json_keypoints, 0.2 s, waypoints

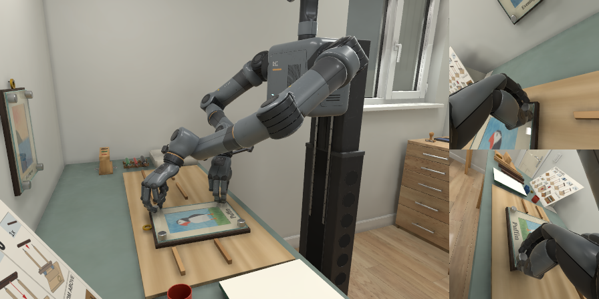R 383 44 42, 1 3 -100, 62 79 3, 13, tips 15 31 123, 25 61 124, 6 60 124, -14 42 57. L 601 27 43, 3 3 -100, -89 -46 -4, 13, tips 18 -31 123, 25 -62 125, 6 -60 125, -13 -42 57. Base. Camera 735 886 425, -38 -89 -23, -92 39 0
{"right": {"points": [381.4, 40.8, 162.0, 373.0, 31.0, 41.5, 393.4, 57.0, 42.5], "thumb": [15.1, 31.1, 123.1], "index": [24.8, 61.2, 124.0], "middle": [5.6, 60.2, 124.2], "ring": [-13.5, 42.3, 56.5]}, "left": {"points": [597.9, 23.7, 162.9, 586.3, 19.0, 42.4, 615.9, 34.4, 43.6], "thumb": [18.0, -30.8, 123.0], "index": [24.9, -62.0, 124.6], "middle": [5.6, -59.6, 124.8], "ring": [-13.5, -42.2, 57.1]}, "base": [0.0, 0.0, 0.000]}

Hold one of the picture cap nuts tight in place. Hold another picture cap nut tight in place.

{"right": {"points": [382.0, 41.7, 163.1, 377.2, 37.6, 42.8, 391.3, 51.7, 43.4], "thumb": [20.5, 61.9, 110.2], "index": [23.9, 47.7, 119.3], "middle": [5.6, 46.8, 117.8], "ring": [-13.3, 41.6, 56.9]}, "left": {"points": [597.7, 23.3, 162.7, 591.9, 22.6, 42.4, 610.6, 29.7, 43.1], "thumb": [19.8, -52.6, 115.1], "index": [23.9, -49.6, 120.2], "middle": [5.6, -47.1, 119.7], "ring": [-13.4, -42.8, 56.5]}, "base": [0.1, 0.0, 0.000]}
